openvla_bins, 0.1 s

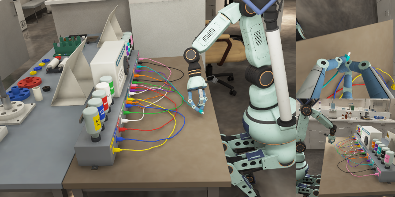R 246 44 1394, 15 98 -10, -77 5 -64, 5, tips 0 -7 145, -10 -5 127, -6 12 148. Base. Camera 767, -9 -88 -47

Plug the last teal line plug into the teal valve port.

119 123 132 133 138 133 0 128 128 128 128 128 128 128 128 128 128 128 128
